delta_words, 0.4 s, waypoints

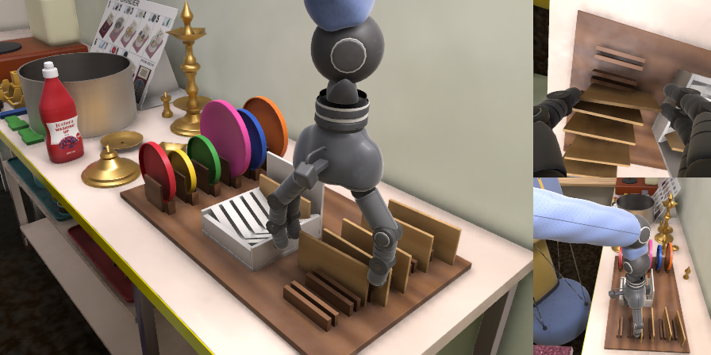R 85 395 535, 0 100 0, -78 0 62, 114, tips 0 -69 177, 15 68 178, -15 67 178. Camera 471, 0 47 88, 100 0 0

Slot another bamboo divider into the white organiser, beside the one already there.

R down 3 near 1 tipaway 0 close 3t500500500i500494500m500496500
